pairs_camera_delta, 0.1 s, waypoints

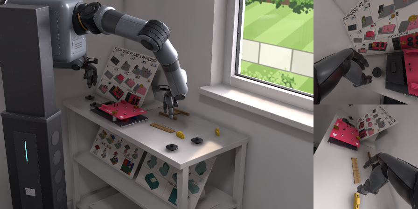R 58 38 2074, 0 94 34, -16 -34 93, 39, tips 17 8 124, 27 84 125, 6 44 75, -13 40 66. L -342 -107 2360, 0 94 34, -22 33 -92, 28, tips 17 -25 123, 26 -69 124, 6 -70 125, -13 -41 66. Base. Camera 849, 0 -94 -34

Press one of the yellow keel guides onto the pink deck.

R: position x=+38 y=+19 z=-24 rotation rx=+0.0 ry=-11.4 rz=-3.6 grip=+2 thumb thumb_x=+0 thumb_y=-1 thumb_z=+0 index index_x=+0 index_y=+1 index_z=+0 middle middle_x=+0 middle_y=+0 middle_z=+0 ring ring_x=+0 ring_y=+0 ring_z=+1 | L: position x=+0 y=+0 z=+1 rotation rx=+0.0 ry=+0.3 rz=+0.2 grip=+1 thumb thumb_x=-1 thumb_y=+0 thumb_z=+0 index index_x=+0 index_y=+0 index_z=+0 middle middle_x=+0 middle_y=+0 middle_z=+0 ring ring_x=+0 ring_y=+0 ring_z=+0 | base forward=+0 left=+0 turn_left=+0.0
